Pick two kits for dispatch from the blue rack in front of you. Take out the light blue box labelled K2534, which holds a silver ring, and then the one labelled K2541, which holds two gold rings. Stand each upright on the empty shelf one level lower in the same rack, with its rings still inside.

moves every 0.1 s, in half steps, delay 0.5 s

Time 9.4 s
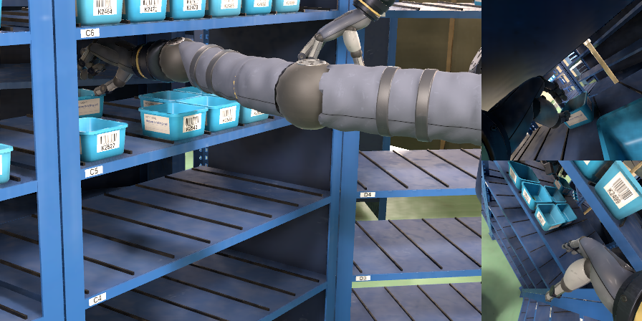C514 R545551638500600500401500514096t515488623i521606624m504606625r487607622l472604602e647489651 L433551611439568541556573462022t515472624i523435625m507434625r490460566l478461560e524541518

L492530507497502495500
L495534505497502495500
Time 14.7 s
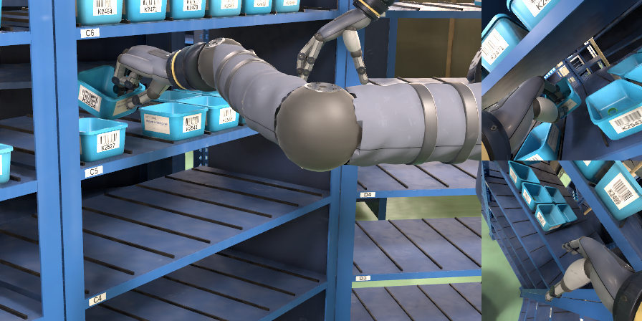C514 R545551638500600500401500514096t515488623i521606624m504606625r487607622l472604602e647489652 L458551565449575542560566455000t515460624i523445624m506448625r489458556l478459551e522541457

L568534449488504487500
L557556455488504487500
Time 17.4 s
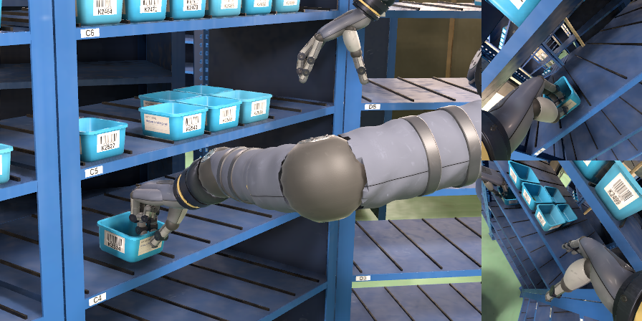C514 R545551638500600500401500514096t515488623i521606624m504606625r487607622l472604602e647488652 L465608559472594521567534434000t515460624i523445624m505448624r490457556l478459551e522553460

hold
hold
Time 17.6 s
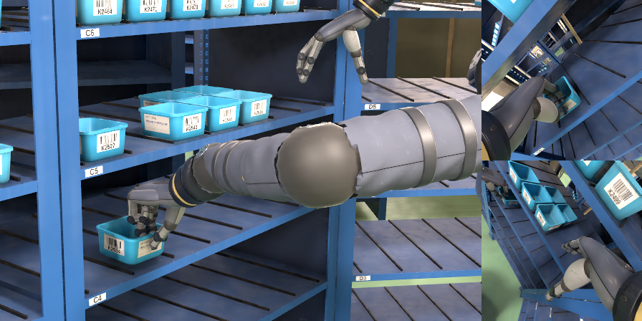C514 R545551638500600500401500514096t515488623i521606624m504606625r487607622l472604602e647488652 L464609560476595519567530433000t515460624i523445624m505448624r490457556l478459551e521551462

L500502500t499494498i500502499m500503498
Lt501500500i500501500m500501500
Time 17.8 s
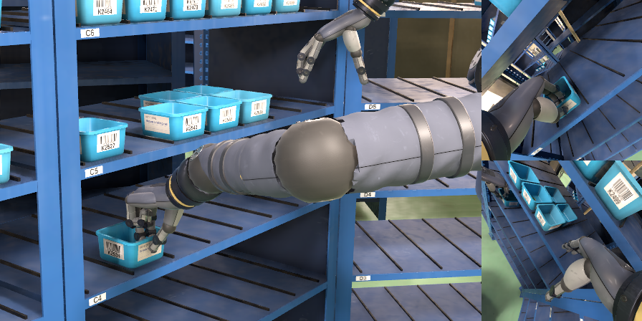C514 R545551638500600500401500514096t515488623i521606624m504606625r487607622l472604602e647488652 L464611560477596518568528432000t515460624i523445624m505448624r490457556l478459551e521551462

Lt500502500i500498500m500499500
Lt500503500i500497500m500497500
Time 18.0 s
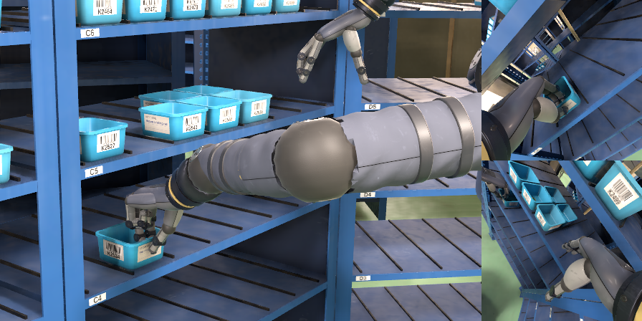C514 R545551638500600500401500514096t515488623i521606624m504606625r487607622l472604602e647488652 L464611560477596518568528432000t515460624i523445624m505448624r490457556l478459551e521551462

Lt500504500i500496500m500496500
Lt500508500i500492500m500490500r500501502l500501501
Lt500508500m500490500r500500504l501503503
Li500495501m500492501r500501504l501502505
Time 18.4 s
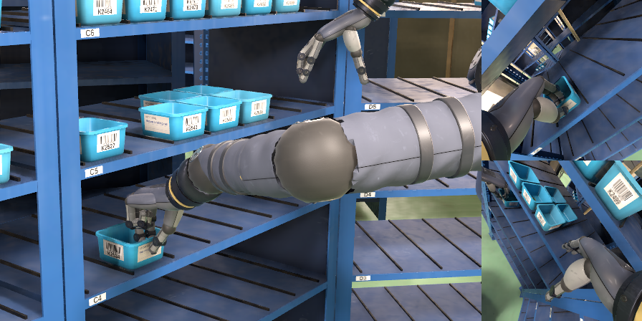C514 R545551638500600500401500514096t515488623i521606624m504606625r487607622l472604602e647488652 L464611560477596518568528432001t515462624i523445625m505447625r490457556l478459551e521551462

Lt500503500m501496501r500502507
Li500499501
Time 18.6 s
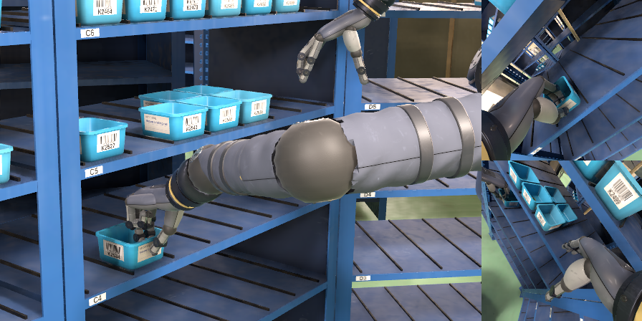C514 R545551638500600500401500514096t515488623i521606624m504606625r487607622l472604602e647488652 L464611560478596517568528432005t515463624i523442624m506445624r490457556l478459551e521551462

L502492498r500501504l500500502
L503476497503500503500t500501500r500500502
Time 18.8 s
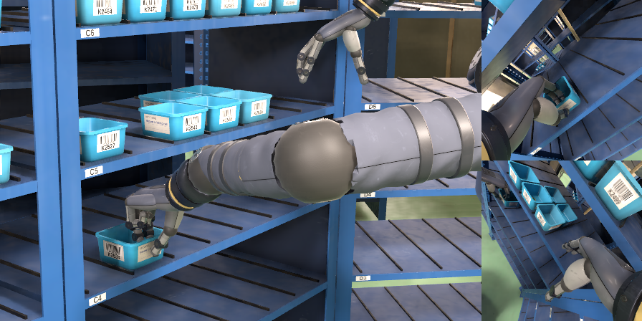C514 R545551638500600500401500514096t515488623i521606624m504606625r487607622l472604602e647488652 L464611560477596518568528432016t515469624i523437624m506438624r490458558l478460552e521551462

L508466493l500500502e504482482
L515466487503500503500r500500501e505478479
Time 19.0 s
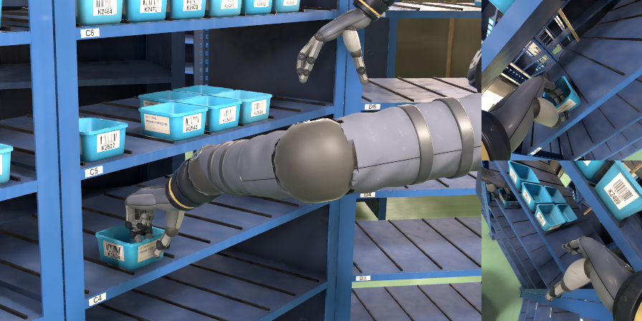C514 R545551638500600500401500514096t515488623i521606624m504606625r487607622l472604602e647488652 L464611560477596518568528432021t515471624i523435625m506435625r490458561l479461555e521551462

L526474475l501500502e512488462
L541488462e519498451
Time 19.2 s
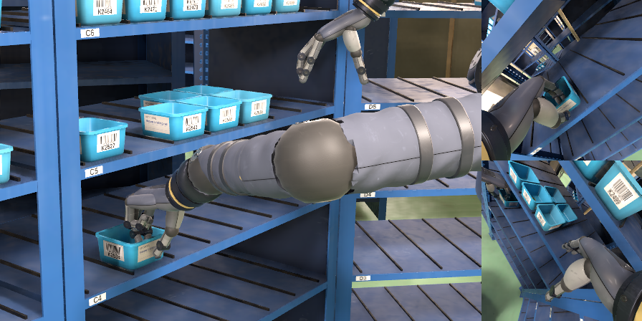C514 R545551638500600500401500514096t515488623i521606624m504606625r487607622l472604602e647488652 L464610560477596518568528432022t515471624i523435626m506434625r490460564l478461556e521551462

L549494455502500498500
L553496454503500497500
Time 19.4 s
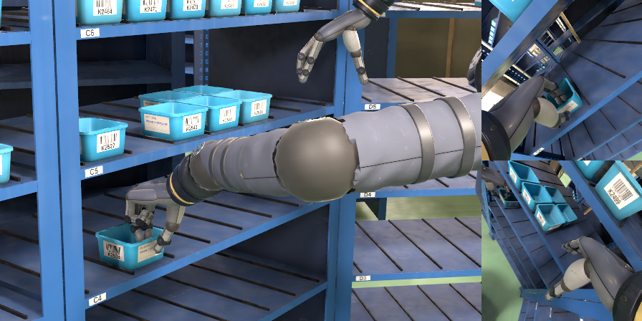C514 R545551638500600500401500514096t515488623i521606624m504606625r487607622l472604602e647488652 L465607559476595519568530433022t515472624i523435626m506434625r490460565l478461557e521549460

L545496461
L531496472500500498500
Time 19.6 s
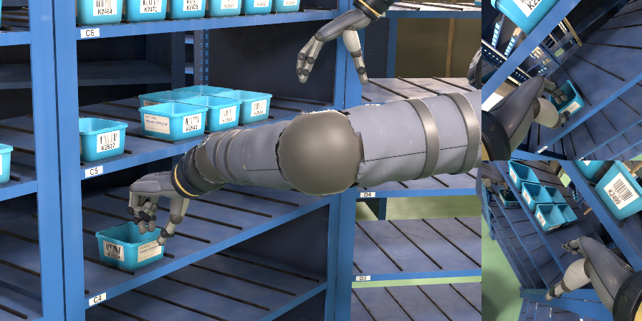C514 R545552638500600500401500514096t515488623i521606624m504606625r487607622l472604602e647488652 L467604557475595520567532433022t515472624i523435626m506434625r490460566l478461558e522548457

L518498485500502498500
hold
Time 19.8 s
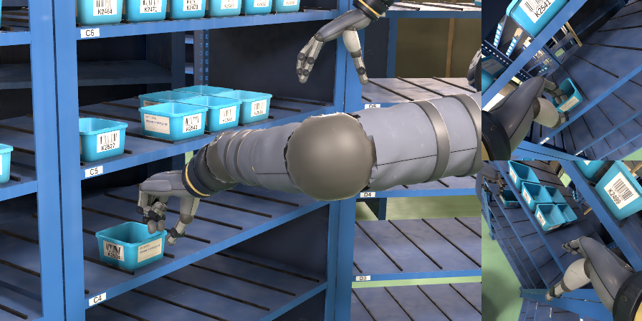C514 R545551638500600500401500514096t515488623i521606624m504606625r487607622l472604602e647488652 L473603552475595521568532434022t515472624i523435626m506434625r490460566l479461559e525548450

L500500500500500498500
hold
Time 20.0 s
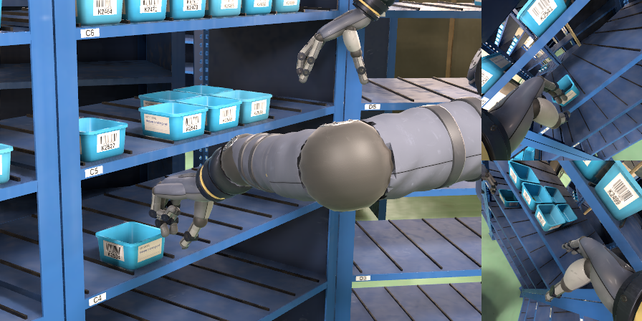C514 R545551638500600500401500514096t515488623i521606624m504606625r487607622l472604602e647488652 L478602547476595521568532434022t515472624i523435626m506434625r490460566l479461559e528549445

hold
L503484503t500506501i500494500m500494500
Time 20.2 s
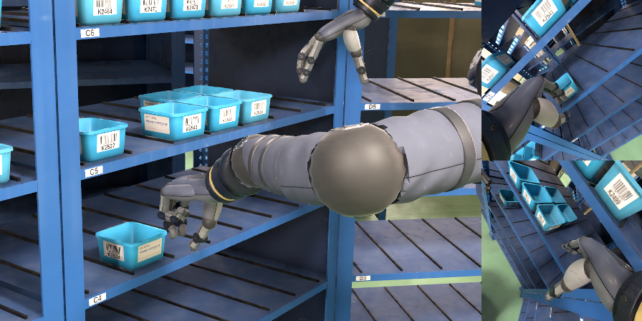C514 R545551638500600500401500514096t515488623i521606624m504606625r487607622l472604602e647488652 L480602546477595522568532434022t515472624i523435626m506434625r490460566l479461559e529548442

L506466510502498502500
L511444517t500505500
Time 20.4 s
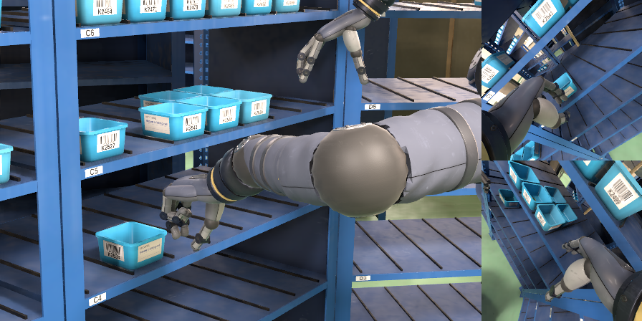C514 R545551638500600500401500514096t515488623i521606624m504606625r487607622l472604602e647488652 L480602546478595522568531434022t515472624i523435626m506434625r490460566l479461559e529548442

L516428522500496500500e489458512
L516414528500496500500e488450520
